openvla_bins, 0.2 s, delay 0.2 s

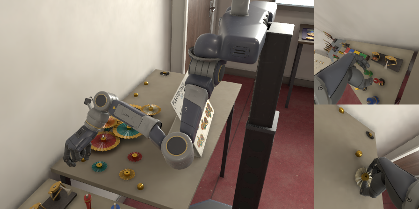R 297 -155 2110, 0 86 51, -75 -34 57, 19, tips 17 23 107, 17 71 108, 6 44 74, -10 40 66, -21 39 60. L -274 195 1116, -1 87 50, 83 -27 49, 34, tips 15 -22 125, 24 -71 125, 7 -71 125, -10 -40 66, -21 -39 60. Base. Camera 1735, 0 -86 -50

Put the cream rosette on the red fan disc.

128 128 128 128 128 128 48 128 130 128 128 126 128 128 128 128 128 128 128 128 128 128 128 128 128 128 128 128 90 128 128 128 128 128 128 128 128 128 128 128 128 128 128 128 128 128 128
